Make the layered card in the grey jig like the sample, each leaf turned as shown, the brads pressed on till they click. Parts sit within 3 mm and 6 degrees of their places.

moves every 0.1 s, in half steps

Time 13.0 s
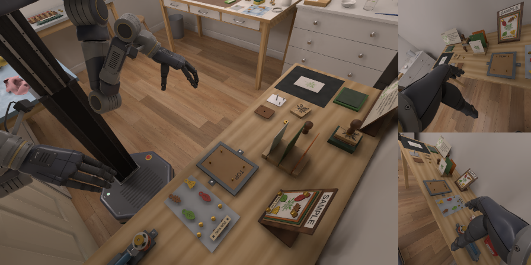C550 R423608311512599509598490485096t515488623i521606624m504606625r487607622l472604602e346622318 L472612397504599488400504502096t515512623i521394624m504394625r487393622l472396602e397621398

R498498502 L498500502
R498494502 L498494502e500494500
R498480502e500480500 L500480502e500480498
R500464502e500466498 L500464502e502464498
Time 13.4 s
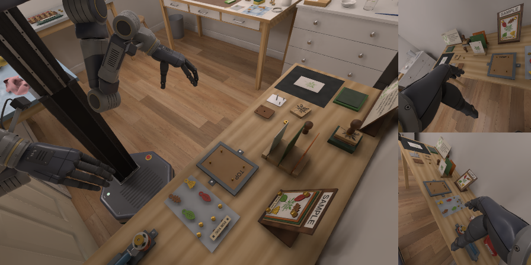C550 R423605311512599509598490485096t515488623i521606624m504606625r487607622l472604602e346620318 L472609397504599488400504502096t515512623i521394624m504394625r487393622l472396602e397619398

R500456502e502458498 L498456502e502458498
R498460502e500460502 L498460502e498460502
R498472502e498470504 L498472502e496470504
R498488502 L498488502e498488504
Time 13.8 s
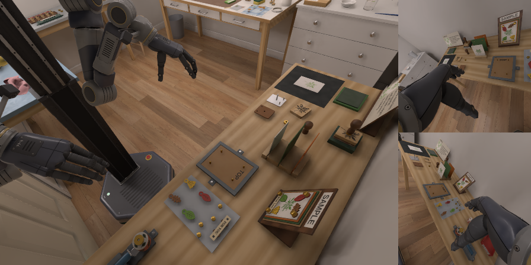C550 R423598311512599509598490485096t515488623i521606624m504606625r487607622l472604602e346611318 L472601397504599488400504502096t515512623i521394624m504394625r487393622l472396602e397611398

hold
hold
hold
hold
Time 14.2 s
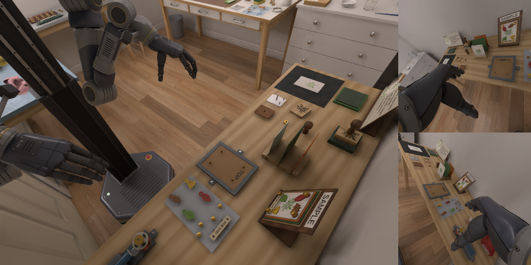C550 R423598311512599509598490485096t515488623i521606624m504606625r487607622l472604602e346611318 L472601397504599488400504502096t515512623i521394624m504394625r487393622l472396602e397611398

B500501500
B503506499
R500498502 B507515498
B512526496
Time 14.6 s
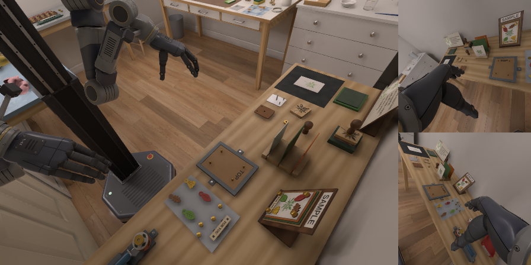C550 R426598312512599509598489484096t515488623i521606624m504606625r487607622l472604602e349611320 L475601398504599488400504503096t515512623i521394624m504394625r487393622l472396602e400611399

B516536495
B520544494
B523550493
B525554492
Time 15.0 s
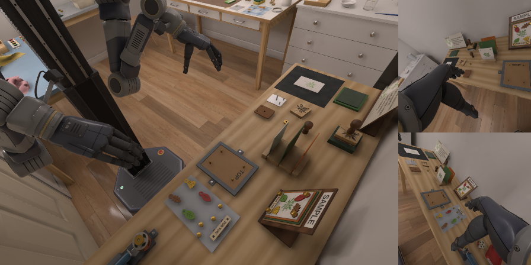C550 R446598321512599509598490482096t515488623i521606624m504606625r487607622l472604602e366611328 L497601406503599488400504504096t515512623i521394624m504394625r487393622l472396602e418611407

B526557492
B526558492
B526558492
B525555492
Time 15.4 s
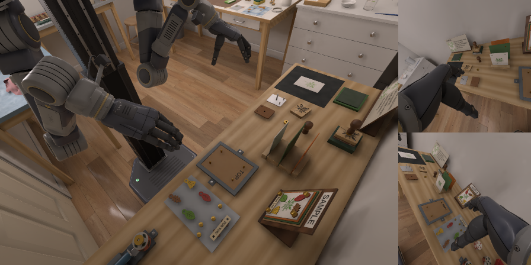C550 R469598331512599509597490480096t515488623i521606624m504606625r487607622l472604602e390611340 L522601414503599488400504507096t515512623i521394624m504394625r487393622l472396602e444611418

B523551493
B520545494
B517538495
B513529496
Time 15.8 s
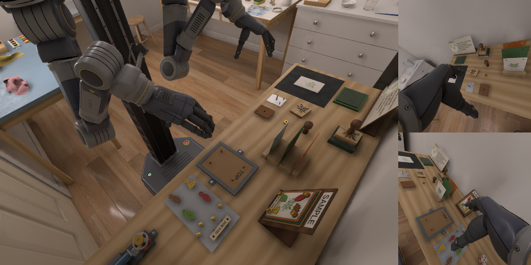C550 R487598338512599508597490478096t515488623i521606624m504606625r487607622l472604602e409611349 L542602421502599488400504509096t515512623i521394624m504394625r487393622l472396602e464611426

B509519497
B504509498
hold
hold
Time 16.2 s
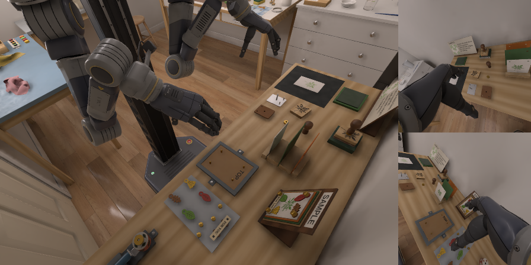C550 R490598339512599508597490478096t515488623i521606624m504606625r487607622l472604602e413611352 L545601421503599488401504509096t515512623i521394624m504394625r487393622l472396602e470611428

hold
hold
hold
hold
